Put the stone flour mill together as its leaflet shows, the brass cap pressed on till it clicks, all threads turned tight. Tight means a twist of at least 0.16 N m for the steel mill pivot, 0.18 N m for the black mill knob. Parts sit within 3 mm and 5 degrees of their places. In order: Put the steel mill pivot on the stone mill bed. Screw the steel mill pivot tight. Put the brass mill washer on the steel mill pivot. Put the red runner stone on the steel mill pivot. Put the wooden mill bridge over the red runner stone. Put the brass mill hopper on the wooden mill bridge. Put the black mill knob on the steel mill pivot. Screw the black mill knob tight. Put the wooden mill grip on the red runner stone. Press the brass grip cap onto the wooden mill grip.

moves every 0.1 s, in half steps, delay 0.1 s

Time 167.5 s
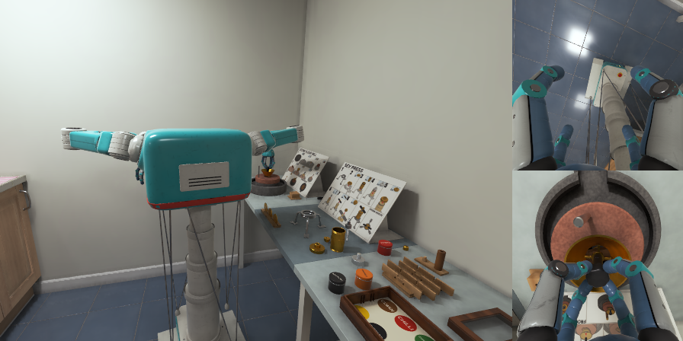C513 R524595662501600500563499578023t500482623i518500622m500518622r482500622e558532598 L362594562499600500514500599106t500560623i560500623m500441623r440500623e302537522

R499496498500612500500t500514493i480499489m500481489r518499490
R499496498502598499500i479499489m500479488r519499490
R499496498502576499500i479499489r519499490
R499496498500544500500i479499489
R499496498500518500500
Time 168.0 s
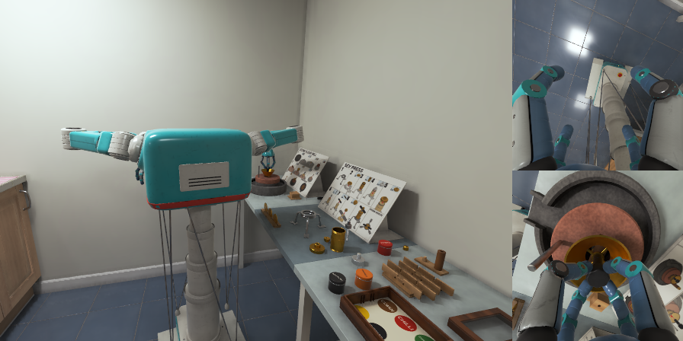C513 R524595662501600500600499497023t500482622i518500622m500518622r482500622e558533599 L362594562499600500514500599106t500560623i560500623m500441623r440500623e302537522

hold
hold
R499496498500504500500t500511495i484500493m500484492r515500493
R499496498500506500500t500504499i494500498m500494498r505500498
Rt500499500i501500500m500501500r499500500
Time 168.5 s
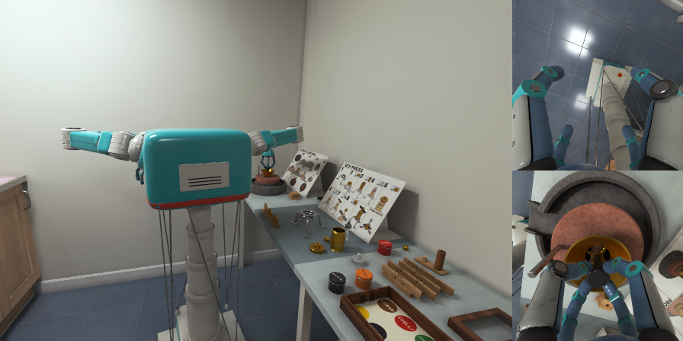C513 R524595662501600500599499489023t500482623i518500623m500519622r482500622e558533599 L362594562499600500514500599106t500560623i560500623m500441623r440500623e302537522

R501498497500506500500t500498500i502500500m500501500r498500500
R501498497t500496500i503500500m500502500r497500500
R502494499500504500500t500495500i504500500m500503500r496500500
R502478499m500503499
R502462499
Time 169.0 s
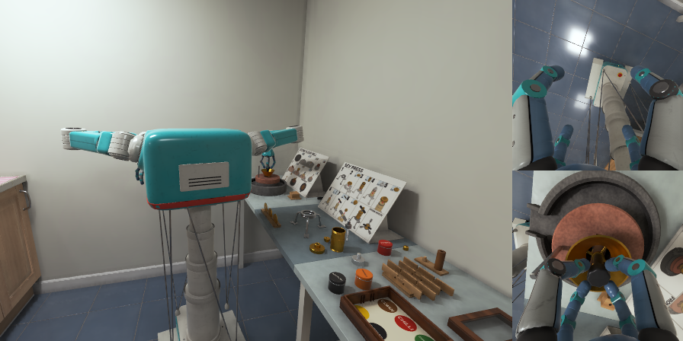C513 R524595662500600499599499486032t500477623i523500623m500523623r478500623e558533599 L362594562499600500514500599106t500560623i560500623m500441623r440500623e302537522

R501460497t500498500i502500500m500502500r498500500
R499466498
Rr498500500
R502492499i501500500
Rm500501500e501492497
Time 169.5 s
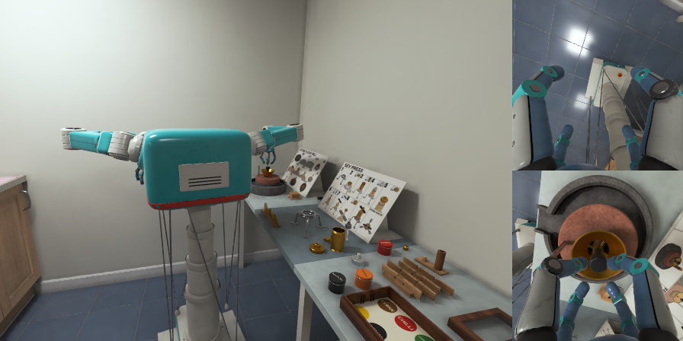C513 R524587662500600500599499486037t500475623i525500623m500525623r475500623e558530598 L362594562499600500514500599106t500560623i560500623m500441623r440500623e302537522

hold
hold
hold
B496500498
B489500496
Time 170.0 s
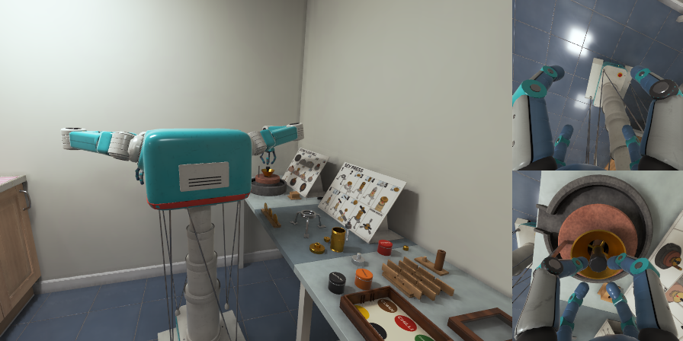C513 R524587662501600500599499486037t500475623i525500623m500526623r474500623e558529598 L362594562499600500514500599106t500560623i560500623m500441623r440500623e302537522

B481500492
B473500488
B466500484
B459500481
B453500478
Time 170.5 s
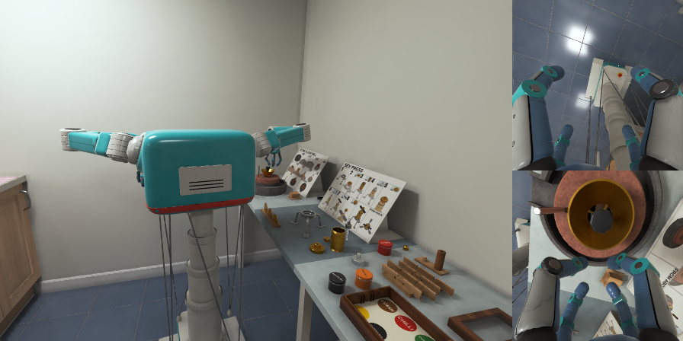C513 R534587646501600499598499482037t500475623i525500623m500526623r474500623e564529584 L368594552499600500517500599106t500560623i560500623m500441623r440500623e307537515

L502496496 B447499475
B441499472
R502496496 B437500467
B433500463
B431500461
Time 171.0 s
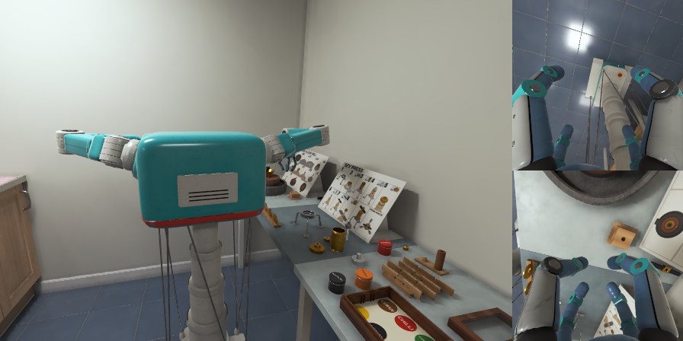C513 R554587611501600499597499476037t500475623i525500623m500526623r474500623e579529548 L382594527499600500524500597106t500560623i560500623m500441623r440500623e318537496

B429500458
B429500456
R501498497 L502498499 B429501454
B430501454
B432500456
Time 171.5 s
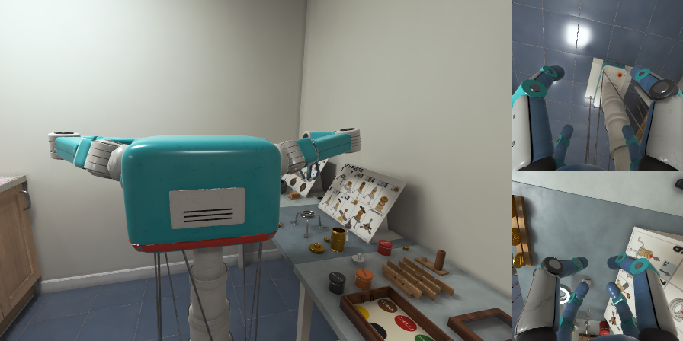C513 R576587563500600499594499467037t500475623i525500623m500526623r474500623e595529499 L398594496499600501533500594106t500560623i560500623m500441623r440500623e331537471

B436500457
B439501456
B444500459
B449500463
B456500464
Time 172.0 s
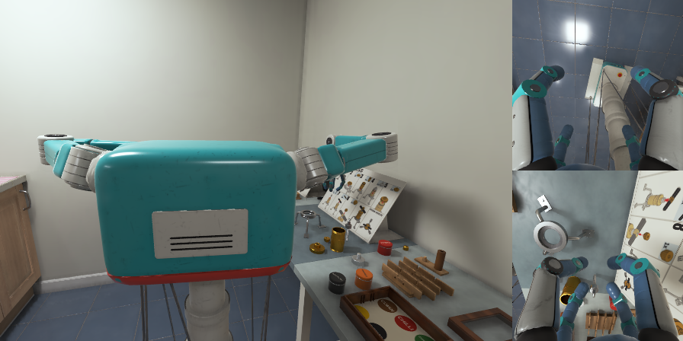C513 R592587520500600500591500459037t500475623i525500623m500526623r474500623e606529453 L409594469499600501541500591106t500560623i560500623m500441623r440500623e340537449

B463500467
B469500470
B476500473
B485499477
hold
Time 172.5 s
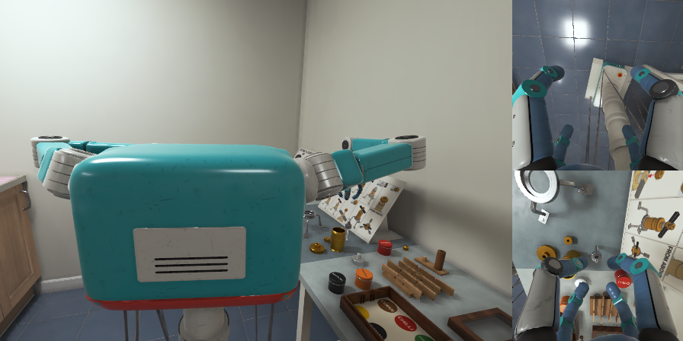C513 R601587496500600500589500454037t500475623i525500623m500526623r474500623e611529426 L415594455499600501546500589106t500560623i560500623m500441623r440500623e345537438

R499500506 L498498501
hold
hold
hold
hold
